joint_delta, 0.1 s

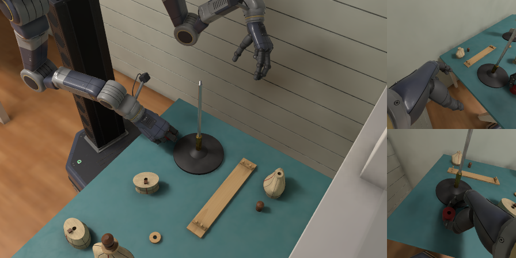R joints -6 -10 -14 105 14 -53 18, 395 -3 28, -5 46 -89, 99 11 0, 30, tips 15 23 124, 24 67 126, 6 67 125, -10 40 62, -21 39 57. L joints 41 27 -13 105 45 -101 -4, 470 265 201, -3 -42 -91, -100 9 0, 92, tips 15 7 124, 23 -100 125, 7 -100 125, -10 -40 66, -21 -39 60. Torso joints 548. Base. Camera 1035 -482 989, -47 44 -77, 67 74 1

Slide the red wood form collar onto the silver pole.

R500500500500500500500485t501514497i499491498m500496499r500500496l501500498 L500500500500500500500501t501501500i500500500m500499500r500500500l500500500 B500500500
